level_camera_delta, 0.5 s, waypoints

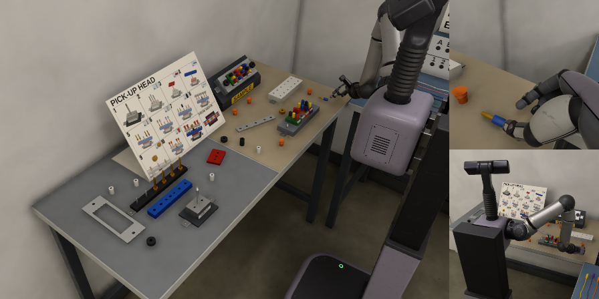R 456 941 1449, -62 71 33, 47 0 88, 10, tips 13 24 104, 13 55 106, 5 37 62, -8 34 55. Base. Camera 1833, 0 65 76, 100 0 0

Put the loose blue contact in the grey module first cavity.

R479533514501506500499t499499501i500500500m500499500r500500500 B500500500
